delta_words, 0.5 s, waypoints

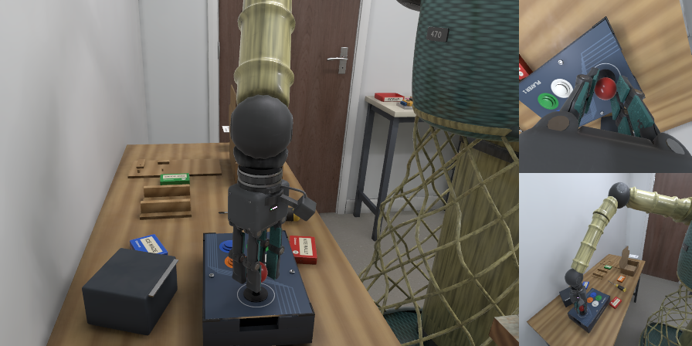R 8 385 538, 0 100 0, -66 0 -75, 32. Base. Camera 495, 1 38 92, 100 -3 0

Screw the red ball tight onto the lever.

R left 1 up 1 cw 15 close 10 B500500500
